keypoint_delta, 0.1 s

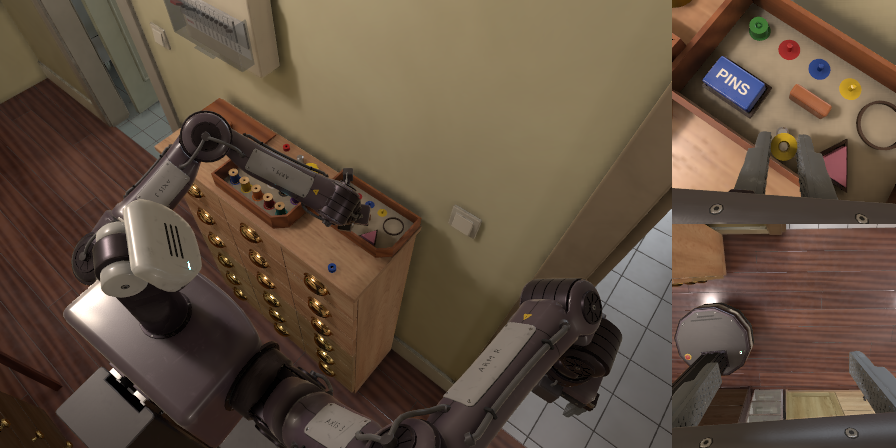R 317 808 212, 0 100 0, 80 0 -59, 110. L 14 1008 709, 9 88 47, 98 0 -20, 22. Base. Camera 1087, -2 83 56, 100 2 0

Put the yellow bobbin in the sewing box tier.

R500500500500500500500500500 L540505527502500499512500502 B500500500
